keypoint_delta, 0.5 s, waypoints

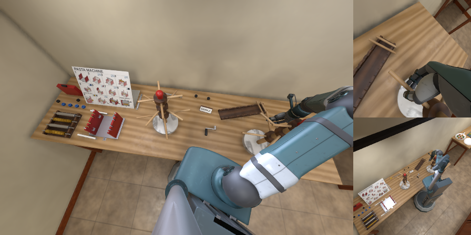R 608 726 320, -60 80 8, 79 60 -10, 14, tips 15 32 124, 23 61 125, 7 62 125. Base. Camera 1737, 0 90 43, 100 0 0

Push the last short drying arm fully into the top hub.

R474337576503501512511505510t500500500i500501500m500500500 B500500500
